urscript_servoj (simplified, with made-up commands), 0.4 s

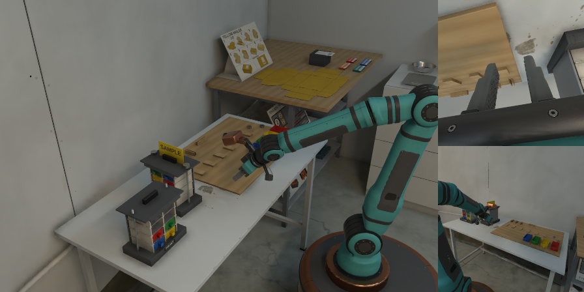R joints -2 -17 133 -30 30 44, 577 -36 102, 60 -22 -77, 36 93 1, 33. Base. Camera 350 1400 1045, 18 -86 -48, -98 -20 -2
servoj([-0.0360, -0.3025, 2.3214, -0.5152, 0.5178, 0.7752])
rq_move(179)
set_base([0.000, 0.000, 0.0000])

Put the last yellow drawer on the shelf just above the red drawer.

servoj([0.2777, -0.3617, 2.3710, -0.1413, 0.4388, 0.2010])
set_base([0.000, 0.000, 0.0001])
